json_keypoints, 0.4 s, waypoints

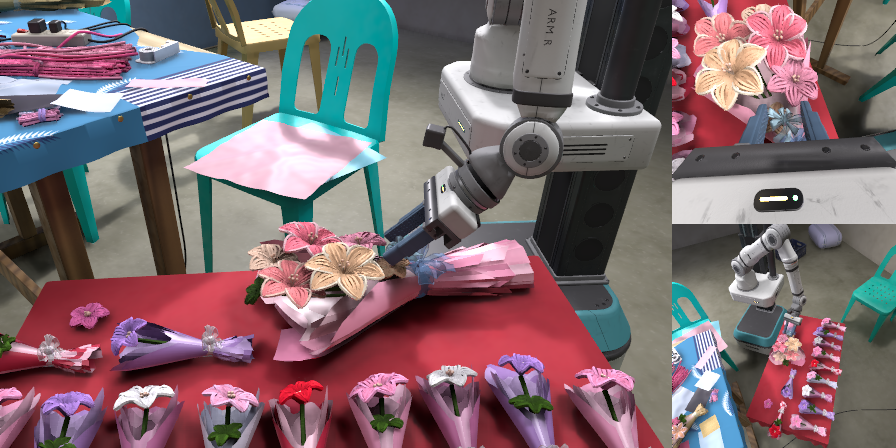R 330 403 98, 70 -12 -71, -16 -99 0, 41. Camera 443 1040 547, -4 -84 -54, -100 5 0
{"arm": {"points": [246.1, 416.9, 182.8, 334.5, 433.0, 97.6, 324.7, 372.8, 97.9]}}

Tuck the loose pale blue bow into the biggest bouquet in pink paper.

{"arm": {"points": [248.0, 417.0, 180.1, 336.2, 432.6, 94.9, 326.7, 373.7, 95.2]}}
